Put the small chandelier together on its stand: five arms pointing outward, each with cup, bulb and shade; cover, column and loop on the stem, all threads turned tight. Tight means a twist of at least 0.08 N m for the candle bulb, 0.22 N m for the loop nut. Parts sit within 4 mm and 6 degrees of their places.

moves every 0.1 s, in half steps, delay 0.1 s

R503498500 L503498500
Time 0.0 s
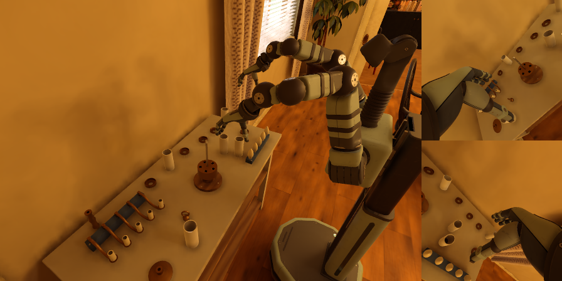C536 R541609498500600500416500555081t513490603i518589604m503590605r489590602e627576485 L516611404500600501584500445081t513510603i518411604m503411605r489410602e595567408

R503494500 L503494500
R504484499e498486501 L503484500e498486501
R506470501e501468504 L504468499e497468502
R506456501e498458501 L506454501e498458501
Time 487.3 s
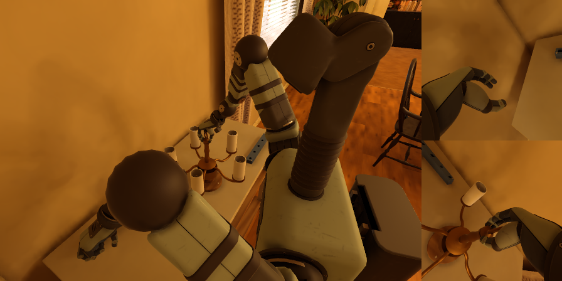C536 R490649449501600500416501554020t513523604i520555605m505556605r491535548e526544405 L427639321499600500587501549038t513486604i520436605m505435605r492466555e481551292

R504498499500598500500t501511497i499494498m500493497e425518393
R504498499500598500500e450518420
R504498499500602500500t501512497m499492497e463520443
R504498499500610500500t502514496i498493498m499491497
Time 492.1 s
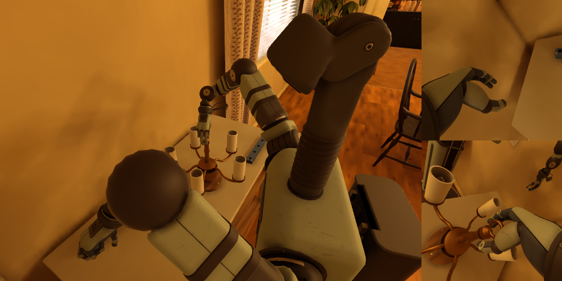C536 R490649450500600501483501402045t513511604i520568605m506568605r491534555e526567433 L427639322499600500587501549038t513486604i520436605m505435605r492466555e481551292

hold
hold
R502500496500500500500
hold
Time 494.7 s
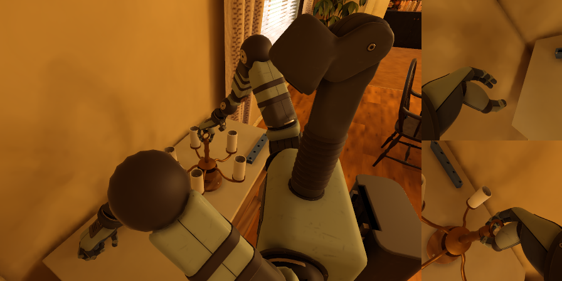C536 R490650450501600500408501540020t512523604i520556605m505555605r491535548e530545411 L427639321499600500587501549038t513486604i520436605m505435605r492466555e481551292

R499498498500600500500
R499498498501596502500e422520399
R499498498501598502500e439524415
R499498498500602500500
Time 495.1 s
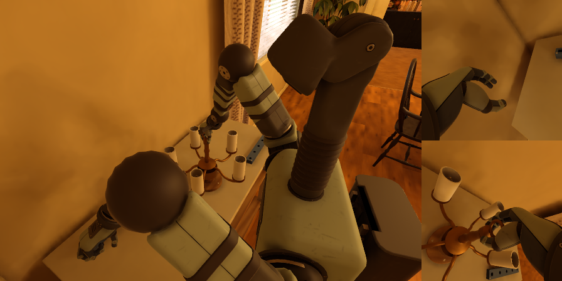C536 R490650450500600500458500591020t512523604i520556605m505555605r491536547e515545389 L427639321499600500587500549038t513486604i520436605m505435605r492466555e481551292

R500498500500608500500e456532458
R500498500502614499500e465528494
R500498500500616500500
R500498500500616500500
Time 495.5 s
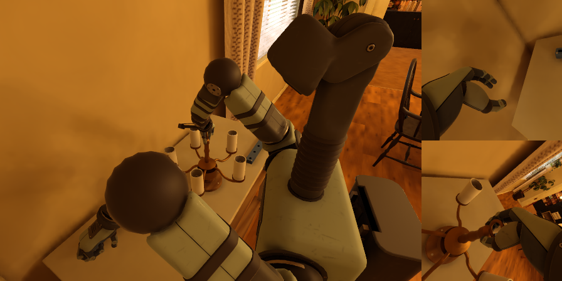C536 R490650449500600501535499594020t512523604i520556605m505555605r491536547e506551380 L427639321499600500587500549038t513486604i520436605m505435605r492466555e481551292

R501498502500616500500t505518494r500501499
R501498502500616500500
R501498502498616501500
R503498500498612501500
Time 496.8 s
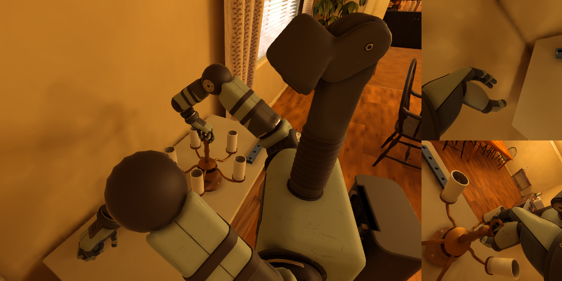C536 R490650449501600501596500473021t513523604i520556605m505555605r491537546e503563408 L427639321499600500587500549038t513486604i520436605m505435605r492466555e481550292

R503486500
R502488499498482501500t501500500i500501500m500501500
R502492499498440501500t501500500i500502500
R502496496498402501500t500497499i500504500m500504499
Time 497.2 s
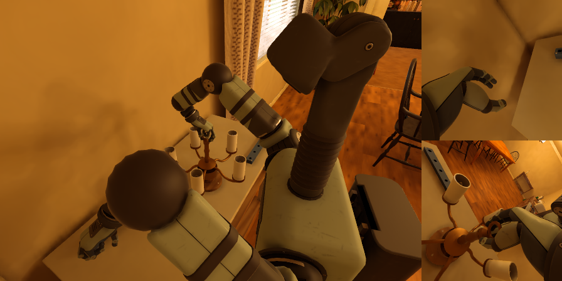C536 R490648450500600501598500483025t513520604i520557605m505557605r491537546e503562406 L427639322499600500587501549038t513486604i520436605m505435605r492466555e481550292

R501496494500388500500t500492499i500508500m500508499r500498504
R502496496500386500500t500491500i500509500m500510500r500497505e500472410
R503498498500386500500m500507501r500498506
R502500499500386503500r500499505
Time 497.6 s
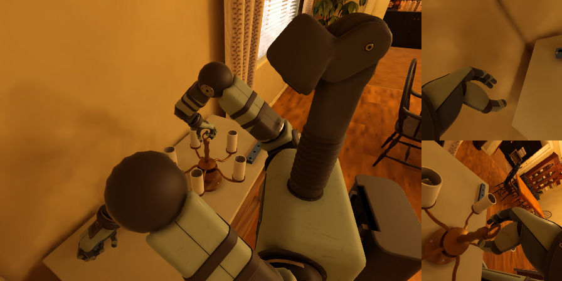C536 R490648450500600500573500568043t513512604i520567605m505567605r491534551e503554384 L427639321499600500587500549038t513486604i520436605m505435605r492466555e481551292

R501500502500386503500
R500498500500386500500r500500502
R502498499500386500500
R502498499500386503500r500500501e551466545
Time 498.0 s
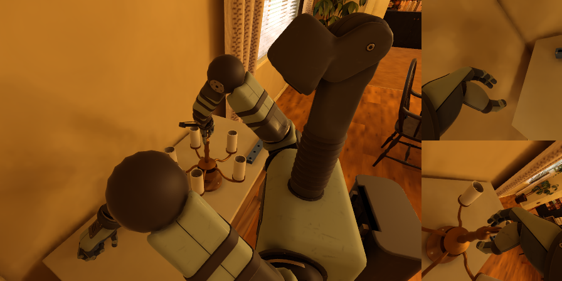C536 R490648450501600499509501600045t513511604i520568605m505568605r491533555e508549380 L427639321499600500587500549038t513486604i520436605m505435605r492466555e481551292

R501500502500390503500e535482551
R501500502501394502500e513500555
R500498500501394502500e501514569
R499496498501390502500e522512593
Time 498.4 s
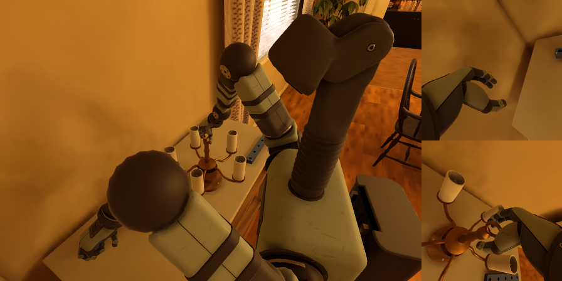C536 R490648450500600499435501576045t513510604i520568605m505568605r491533555e516545389 L428639321499600500587501549038t513486604i520436605m505435605r492466555e481551292

R502498499500388500500
R502498499500386500500
R502498499500384503500
R503500498500384503500
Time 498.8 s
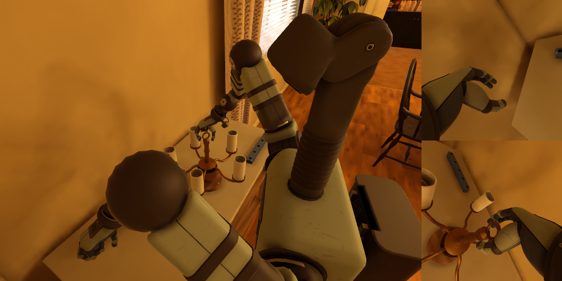C536 R490648450501600499400501494045t513511604i520568605m505568605r491533555e525550414 L428639322499600500587501549038t513486604i520436605m505435605r492466555e481551292

R502504496501384502500
R499506496501386502500
R500506497500396500500
R503506498500410500500e502550546
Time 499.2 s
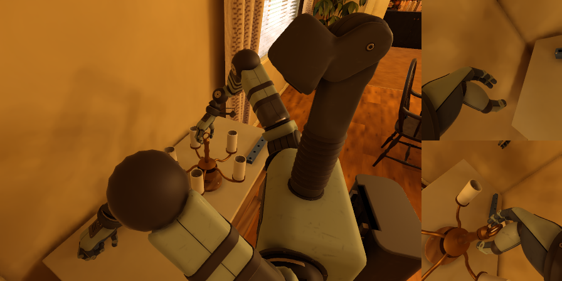C536 R490649450500600500430500429045t513511604i520568605m505568605r491533555e526558425 L427639322499600500587500549038t513486604i520436605m505435605r492466555e481551292

R505504496500436500500
R505500496500464500500
R502498496502486499500
hold
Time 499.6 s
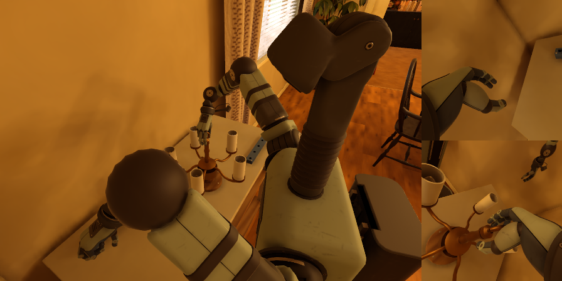C536 R490650450500600500464500407045t513511604i520568605m505568605r491533555e526566432 L427639322499600500587501549038t513486604i520436605m505435605r492466555e481550292

R501498494500500500500
hold
hold
R502498496t500502500i500498500m500498500
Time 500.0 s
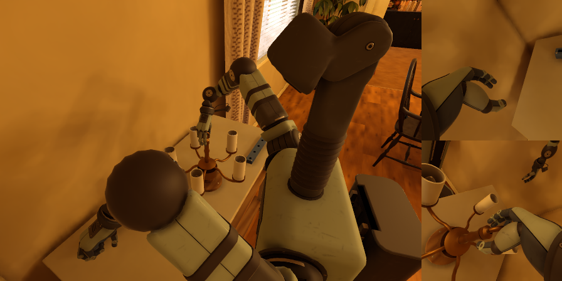C536 R490650450500600500465500406045t513511604i520568605m505568605r491533555e525566432 L427639322499600500587500549038t513486604i520436605m505435605r492466555e481550292

R501498494t500506500i500495500m500495500
Rt500509500i500492500m500491500
Rt500511500i500490500m500490500
R502498496t500510500i500489500m500489500
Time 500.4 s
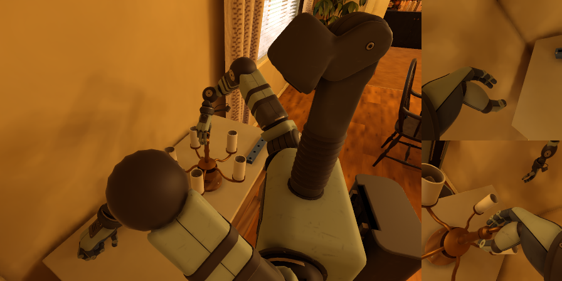C536 R490650450500600500464500407032t513517604i520561605m505561605r491533555e525566432 L427639322499600500587501549038t513486604i520436605m505435605r492466555e481550292

Rt500505500i500496500m500495499
Rt500497500i500496500m500496500
R502498496500508500500t501506498i499498499m500497498r500500499
R502498496500546500500t501515496i499494498m500494497r500500498
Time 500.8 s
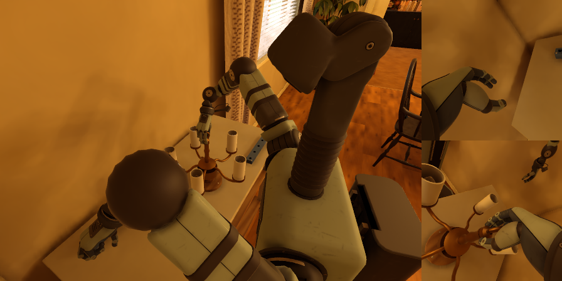C536 R490650449500600500464500407024t512519605i520555605m505555606r491533555e525566432 L427639322499600500587501549038t513486604i520436605m505435605r492466555e481550292

R500498497500588500500t502522493i498493497m499492496r500500497
R502496496502610499500t502520494
R502496496502614499500t502518495i499493498r500500498
R500496497503614500500t503515497i499494499m500493498r500500498
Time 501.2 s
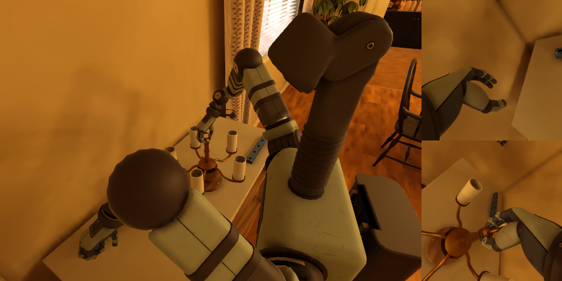C536 R490650450501600500415501447020t511522604i519554605m505555605r491533552e528557426 L428639322499600500587501549038t513486604i520436605m505435605r492466555e481550292

R500496497503612500500t504517495i499493498m500491497r500500498
R500498497500614500500t504519495i499492498r500500498
R500498497500612500500t503517495i499493498r500501498
R500498497502606499500t503518494i499492497m500490496r500501498
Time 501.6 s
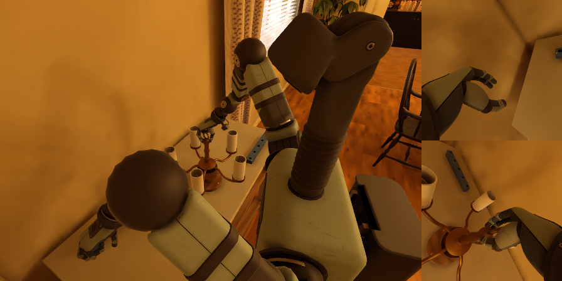C536 R490650450500600499404500527020t512522604i520554605m505555605r491534550e527547412 L427639322499600500587501549038t513486604i520436605m505435605r492466555e481551292

R500498497502598499500r500501498
R502498496500596500500e430514390
R502498496500594500500t503516495i499492498m500491496r500501499e454514412
R502498496500598500500t503514496i499493498r500501499e463518428
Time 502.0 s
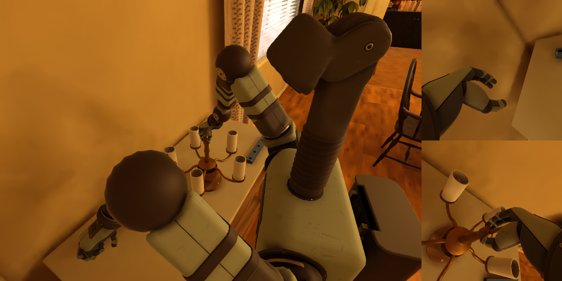C536 R490650450500600500446500584020t512523604i520554605m505555605r491535548e513546390 L427639321499600500587500549038t513486604i520436605m505435605r492466555e481551292

R502498496500606500500t503516495i498492498m500490496r500501499e466522451
R500498497502612499500t502517495i498491497m500489496
R500498497502614499500
R500498497500616500500t501514496i499492498m499491497
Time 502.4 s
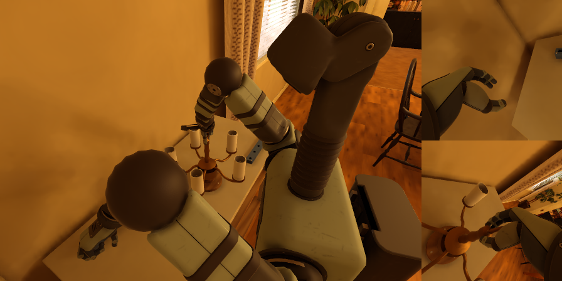C536 R490650450500600500520500598020t513522604i520555605m506555605r491536547e506550379 L427639321499600500587501549038t513486604i520436605m505435605r492466555e481550292

R500498497500614500500t501512497i499493498m499492497
R502498496500604500500t502514496m499491497
R502498496500574500500t503516495i498491498m500490496
R502498496500542500500t502513497i499493499m500492497
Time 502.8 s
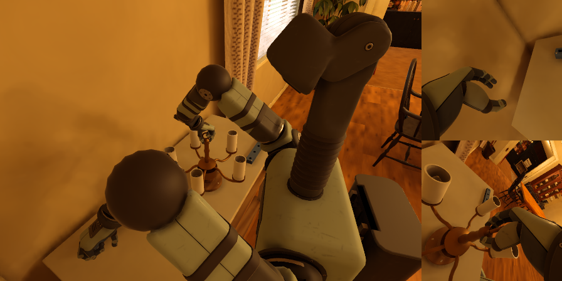C536 R490650450500600500583500556020t512522604i520554605m505555605r491536547e501557385 L427639322499600500587501549038t513486604i520436605m505435605r492466555e481550292

R502498496500516500500t502512497i499494498
R502498496500504500500
hold
Rt502515496i498493498m500491497
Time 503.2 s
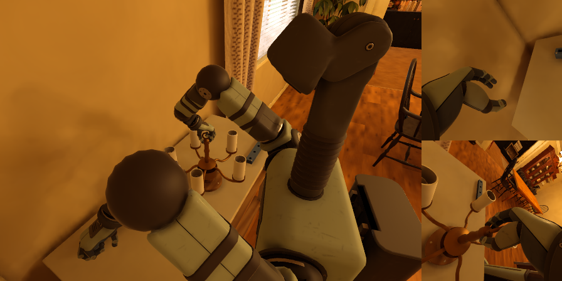C536 R490650450501600500589499545020t513522604i520554605m505555605r491536547e500558389 L427639322499600500587501549038t513486604i520436605m505435605r492466555e481550292

R502496496t501510498i499495499m500494498
R502492496t500502500i500499500m500499500
R502490496t500499500i501500500m500501500
R502486496i500501500
R502484496501486502500t500499500
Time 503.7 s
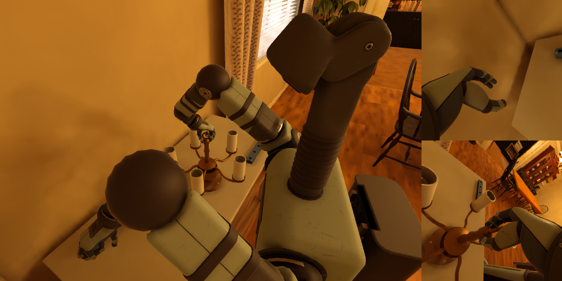C536 R490649450501600500589499545023t513521605i521556605m505557606r491536547e500558389 L427639322499600500587501549038t513486604i520436605m505435605r492466555e481550292

R502484496501446502500i500501500m500501500
R500484497498408501500t500496500i500503500m500504500
R502480496498390501500t500493500i500507500m500508500r500499503
R503480498500388500500t500491500i500510500m500510500r500498505e551454482
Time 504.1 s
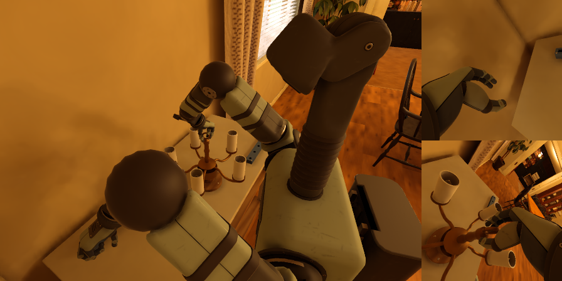C536 R490646449500600499559501580028t513518605i521558605m505559606r491536547e503554381 L427639321499600500587500549038t513486604i520436605m505435605r492466555e481550292

R502482499501388502500t500494500i499508500r500498506
R501484502500388500500m500503499r500499505
R501484502500388500500e566462541
R500486500498388501500r500500502e553476551
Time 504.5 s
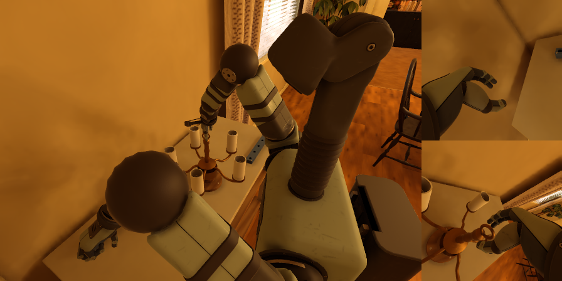C536 R490642449501600499481501598044t512511605i520567605m505567605r491534554e516544381 L427639321499600500587500549038t513486604i520436605m505435605r492466555e481551292

R502490499498388501500e530494560
R502494499501386502500r500500501e529502583
R500498500501386502500
R500498500501386502500e550518607
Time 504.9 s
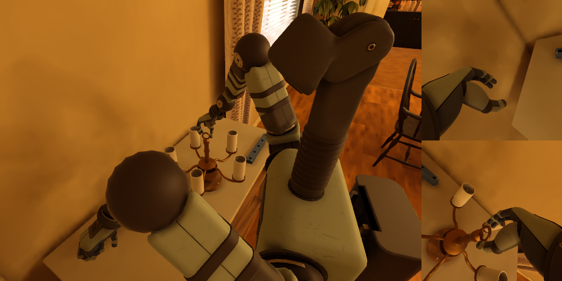C536 R490641449501600499416501554044t513511605i520568605m505567605r491534555e525541393 L427639321499600500587500549038t513486604i520436605m505435605r492466555e481551292

R503498500501386502500e519534593
R503498498501386502500
R501500494500386500500
R500500493500388500500
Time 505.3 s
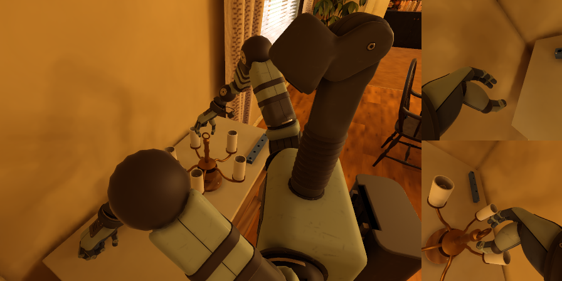C536 R490641450500600500404500474044t513511605i520568605m505567605r491534555e531546413 L428639322499600500587501549038t513486604i520436605m505435605r492466555e481551292

R502504496500388500500
R503506498498392501500
R503506498500400500500e493562555
R503506498500416500500
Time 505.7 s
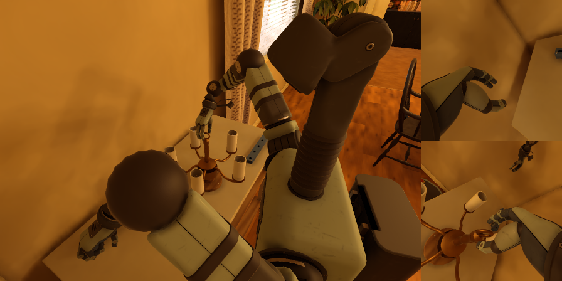C536 R490642450500600500453500412044t513511605i520568605m505567605r491534555e530558428 L427639322499600500587501549038t513486604i520436605m505435605r492466555e481551292

R502502496500444500500
R502500496500470500500
hold
R504498495500498500500
